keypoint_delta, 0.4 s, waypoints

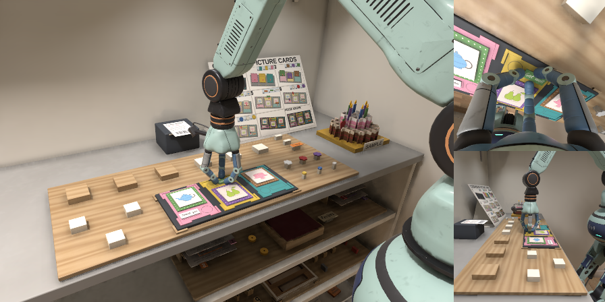R -4 424 706, 0 100 0, 87 0 49, 18, tips 0 -17 146, 15 8 146, -14 8 146. Base. Camera 460, 1 44 90, 100 -2 0

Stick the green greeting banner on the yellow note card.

R500491500496500498504500502t500498501i502501501m498501501
